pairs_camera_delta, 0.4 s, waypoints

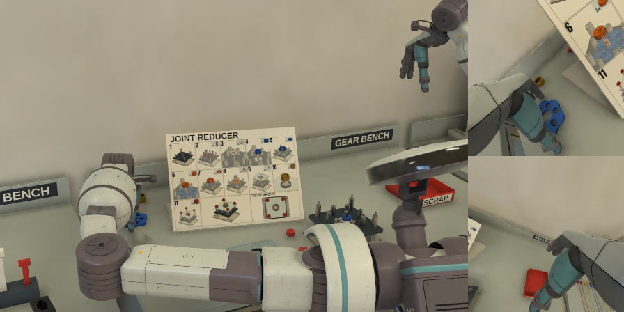R 540 -228 1834, -2 92 40, -14 -40 91, 119, tips 21 -13 152, 30 130 154, 6 130 155. L -316 187 1931, -2 91 41, 5 41 -91, 74, tips 22 6 154, 21 -122 154, 9 -55 93. Base. Camera 959, 2 -92 -39

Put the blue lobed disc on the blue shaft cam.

R: position x=+0 y=+0 z=+0 middle middle_x=+0 middle_y=+0 middle_z=+0 | L: position x=+1 y=+5 z=+1 grip=-1 thumb thumb_x=+0 thumb_y=+0 thumb_z=-1 index index_x=+0 index_y=+0 index_z=+0 middle middle_x=+0 middle_y=+1 middle_z=-1 | base forward=+0 left=+0 turn_left=+0.0
